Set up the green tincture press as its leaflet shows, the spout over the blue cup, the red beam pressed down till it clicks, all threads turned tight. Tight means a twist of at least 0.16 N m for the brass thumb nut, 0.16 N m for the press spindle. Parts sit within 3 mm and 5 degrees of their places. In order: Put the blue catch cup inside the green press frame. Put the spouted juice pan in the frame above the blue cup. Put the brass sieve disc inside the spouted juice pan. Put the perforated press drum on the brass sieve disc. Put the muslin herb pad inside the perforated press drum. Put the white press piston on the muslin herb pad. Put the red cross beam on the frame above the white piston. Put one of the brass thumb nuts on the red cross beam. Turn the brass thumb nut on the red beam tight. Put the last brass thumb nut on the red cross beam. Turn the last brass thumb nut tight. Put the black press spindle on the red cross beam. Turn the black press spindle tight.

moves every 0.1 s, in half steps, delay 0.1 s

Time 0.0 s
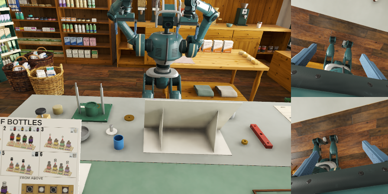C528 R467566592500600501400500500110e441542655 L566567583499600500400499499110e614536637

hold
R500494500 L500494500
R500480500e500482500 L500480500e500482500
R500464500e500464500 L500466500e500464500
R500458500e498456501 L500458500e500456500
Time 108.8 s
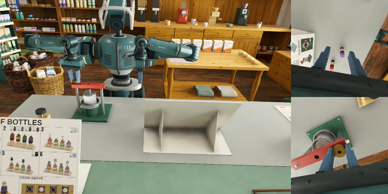C528 R406615506500600500408500540029e340570541 L495614512500600500500500600046e565576531

R500504500500614500500
R500504500500614500500
R500504500500614500500e501486506
R500504500500614500500
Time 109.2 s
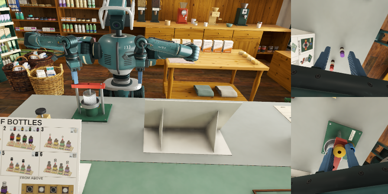C528 R406615506500600500468500595029e340567543 L495614512500600500500500600046e565576531

R500504500500606500500
R500498500500568500500
R500492500500526500500
R500490500
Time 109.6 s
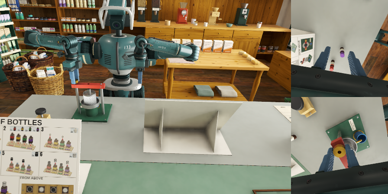C528 R406615506500600500527500596029e340565543 L495614512500600500500500600046e565576531

hold
hold
R500496500500500500511
R500500500500494500500
R501504502500454500500e500500500
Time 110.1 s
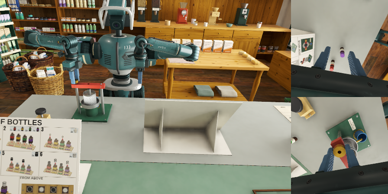C528 R406614506500600500527500596037e340565543 L495614512500600500499500600046e565576531

R500504500500412500500
R500502500500392500500
R500502500500388500500
R500502500500388500500e500510496
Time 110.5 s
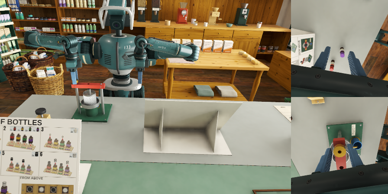C528 R406615506500600500465500594040e340568542 L495614512500600500500500600046e565576531

R500500500500388500500
R500500500500386500500
R500500500500386500500
R500500500500388500500e500508496
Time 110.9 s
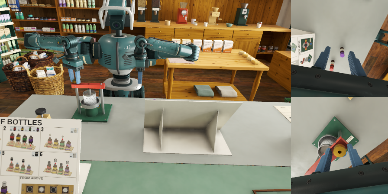C528 R406615506501600500407501537040e340571541 L495614512500600500499500600046e565576531

R498500501500388500500
R500500500500388500500 L500500500
R500502500500388500500
R500500500498388501500e501506497
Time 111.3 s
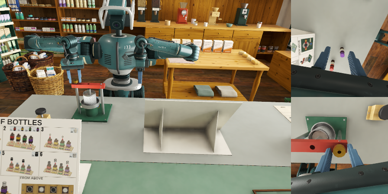C528 R406615506501600500410501456040e339573540 L495614512500600500499500600046e565576531

R500500500498388501500
R500500500500386500500
R500500500500386500500
R500500500500388500500e500510496
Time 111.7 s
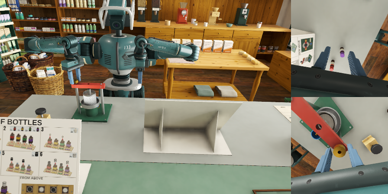C528 R406615506500600500472500404040e340576539 L495614512500600500500500600046e565576531

R500500500500388500500
R500500500498388501500
R500502500498388501500e501508497
R500500500500386500500
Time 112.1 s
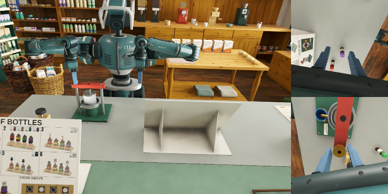C528 R406615506500600500552500415040e340578538 L495614512500600500500500600046e565576531

R500500500500386500500
R500500500500388500500e500512496
R500500500500388500500
R500500500500388500500e501506497
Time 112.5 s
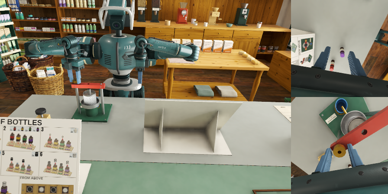C528 R406615506500600500598500482040e340580537 L495614512500600500500500600046e565576531

R500502500500388500500
R500500500500388500500
R500500500500398500460
R500500500500456500500
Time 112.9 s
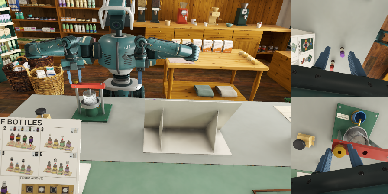C528 R406615506500600500580500560040e340583536 L495614512500600500500500600046e565576531

R500500500500522500500e497494504
R500500500500570500500
R500500500500596500500
R500500500500608500500e498488505
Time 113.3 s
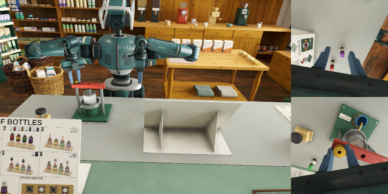C528 R406615506500600500591500542029e340582537 L495614512500600500500500600046e565576531

R500500500500610500500
R500500500500608500500
R500500500500608500500e498488505
R500500500500610500500
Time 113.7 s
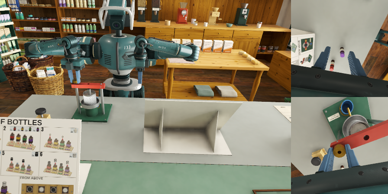C528 R406615506500600500593500463029e340579538 L495614512500600500499500600046e565576531

R500500500500610500500
R500500500500608500500e500486504
R500500500500608500500
R500500500500608500500
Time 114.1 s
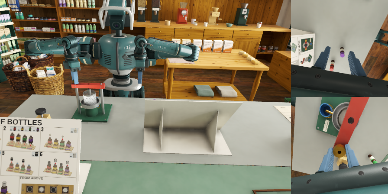C528 R406615506500600500538500407029e340577539 L495614512500600500500500600046e565576531

R500500500500610500500
R500500500500610500500e500486504
R500500500500608500500
R500500500500608500500
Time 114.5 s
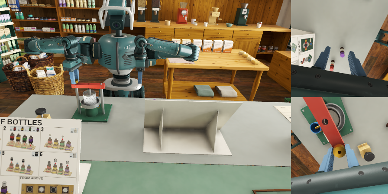C528 R406615506500600500459500409029e339574539 L495614512500600500500500600046e565576531

R500500500502610499500
R500500500500610500500e501486506
R500500500500608500500
R500500500502608499500
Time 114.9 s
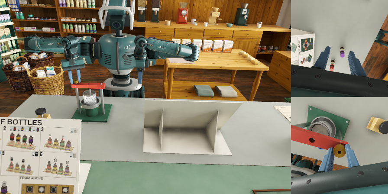C528 R406615506500600500406500466029e340572540 L495614512500600500499500600046e565576531

R500500500500608500500e500488504
R500500500500610500500
R500500500500610500500
R500500500500608500500e501484506
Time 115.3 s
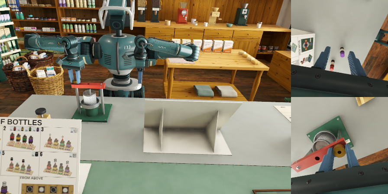C528 R406615506500600500411500545029e340570541 L495614512500600500500500600046e565576531

R500500500500608500500
R500500500500608500500
R500500500500610500500
R500500500500610500500e502484508
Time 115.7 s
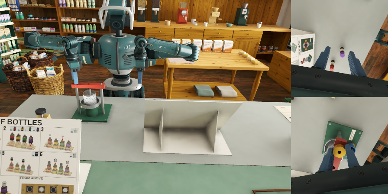C528 R406615506500600500470500595029e340567542 L495614512500600500500500600046e565576531

R500500500500602500500
R500500500500564500500
hold
R500500500500504500500
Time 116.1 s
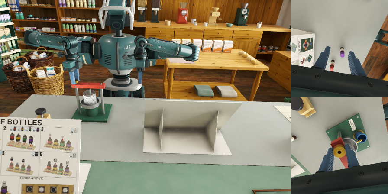C528 R406615506500600500528500596029e340565543 L495614512500600500499500600046e565576531

hold
hold
R500500500500478500511
R500500500500452500500
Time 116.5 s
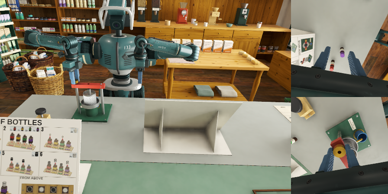C528 R406615506500600500522500597029e340565543 L495614512500600500500500600046e565576531

R500500500500422500500
R500500500500400500500e498508496
R500500500500390500500
R500500500500388500500
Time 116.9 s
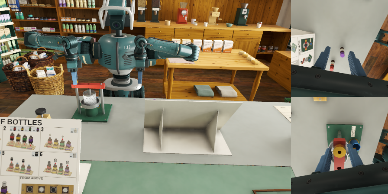C528 R406615506500600500456500590040e340568542 L495614512500600500500500600046e565576531

R500500500500388500500
R500500500500388500500e500510496
R500500500500388500500
R500500500500388500500
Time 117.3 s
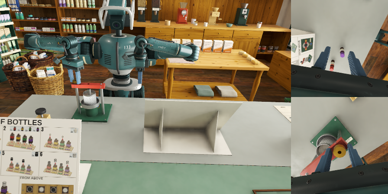C528 R406615506500600500404500528040e340571541 L495614512500600500500500600046e565576531

R500502500500388500500e498510496
R500500500500388500500
R500500500500388500500
R500500500500390500500
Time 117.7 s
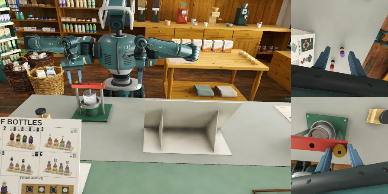C528 R406615506500600500414500448040e339573540 L495614512500600500500500600046e565576531

R500500500500390500500e499508498
R500500500500388500500
R500500500500388500500
R500500500500388500500e500510496
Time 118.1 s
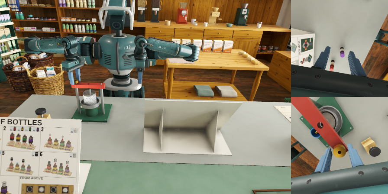C528 R406615506500600500479500402040e340576539 L495614512500600500500500600046e565576531

R500500500500388500500
R500500500498388501500
R500500500498388501500e499506498
R500500500500388500500
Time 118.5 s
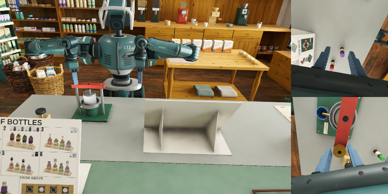C528 R406615506500600500558500419040e340578538 L495614512500600500500500600046e565576531

R500500500500388500500
R500502500500388500500
R500500500500388500500e501508497
R500500500500388500500
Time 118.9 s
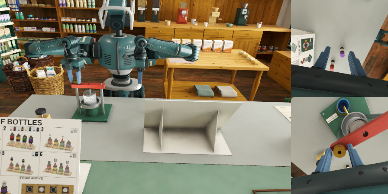C528 R406615506500600500599500488040e340580537 L495614512500600500500500600046e565576531

R500500500500388500500
R500500500500388500500
R499500498500388500500e501506497
R500500500500400500460
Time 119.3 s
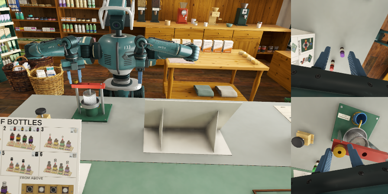C528 R406615506500600500576500565040e340582536 L495614512500600500500500600046e565576531

R500500500500456500500
R500500500500522500500
R500500500500572500500
R500500500500600500500e496488506
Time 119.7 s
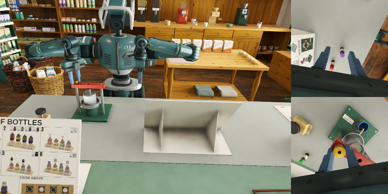C528 R406615506500600500578500563029e340583536 L495614512500600500500500600046e565576531

R500500500500610500500
R500500500500612500500
R500500500500612500500
R500500500500612500500e498486505
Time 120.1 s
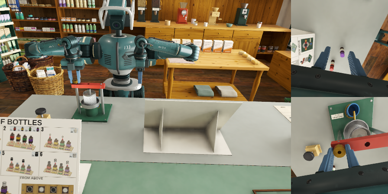C528 R406615506500600500599500486029e340580537 L495614512500600500499500600046e565576531

R500500500500612500500
R500500500500612500500
R500500500500612500500
R500500500500612500500e497484508
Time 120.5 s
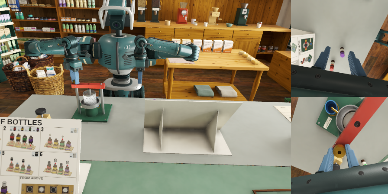C528 R406615506500600500557500418029e340578538 L495614512500600500500500600046e565576531

R500500500500612500500
R500500500500612500500
R500500500500612500500
R500500500500612500500e498488505
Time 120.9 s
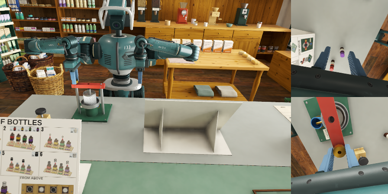C528 R406615506500600500477500403029e340576539 L495614512500600500500500600046e565576531

R500500500500612500500
R500500500500612500500
R500500500500612500500e500490504
R500500500500612500500
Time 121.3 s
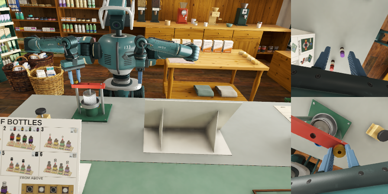C528 R406615506500600500413500451029e339573540 L495614512500600500500500600046e565576531

R500500500500612500500e499484507
R500500500500612500500
R500500500500612500500
R500500500500612500500
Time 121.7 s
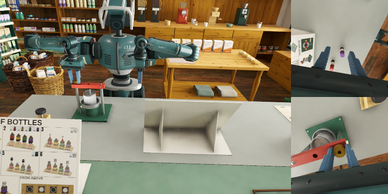C528 R406615506500600500405500531029e340571541 L495614512500600500500500600046e565576531

R500500500500612500500e501484506
R500500500500612500500
R500500500500612500500
R500500500502612499500e501488506
